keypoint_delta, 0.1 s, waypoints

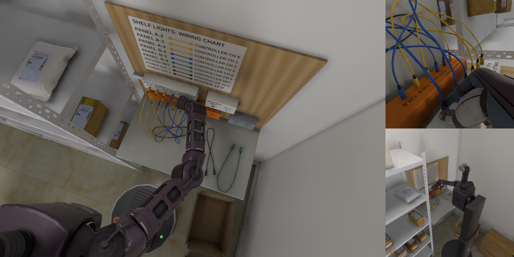R -17 907 445, 31 76 57, -95 20 24, 0, tips 11 33 104, 13 51 106, 6 38 53, -9 36 48, -18 35 43. Base. Camera 1977, 1 94 33, 100 -1 0

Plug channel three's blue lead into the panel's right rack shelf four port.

R511499507493500504483502502t502523490i505477489m500500500r500500499l500500500 B500500500
